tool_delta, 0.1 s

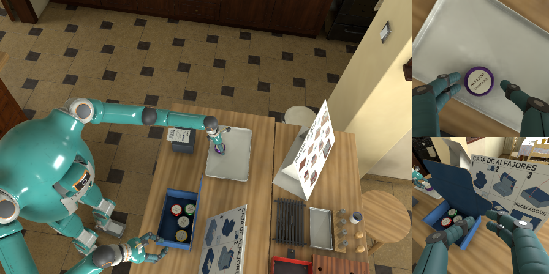R -102 1309 340, 76 57 31, 38 0 -93, 20, tips 0 -19 145, 12 18 146, -12 18 146. L 148 1536 919, 27 96 5, 32 -4 -95, 71, tips 0 45 146, 12 -43 146, -12 -43 147. Base. Camera 2356, 4 84 53, 100 -5 0

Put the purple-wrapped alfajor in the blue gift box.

R500500500500500500501t500500500i500500500m500500500 L496499513500500500501t500500500i500500500m500500500 B500500500
